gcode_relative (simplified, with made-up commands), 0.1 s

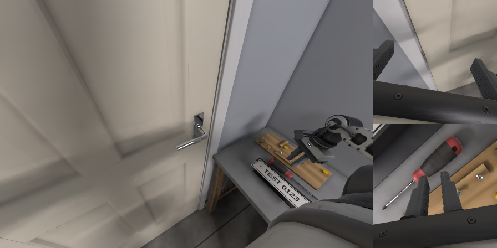R 219 -572 878, 14 18 -97, 92 -39 6, 18. L 222 445 1326, 83 -15 -54, -34 -90 -28, 110. Base. Head -26 41. Camera 116 -37 1365, 68 -33 -66, -44 -90 0

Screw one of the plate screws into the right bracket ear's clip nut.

T1 G91 G1 X4.3 Y-13.4 Z-4.5 A-2.5 B1.8 C5.7 S18.1
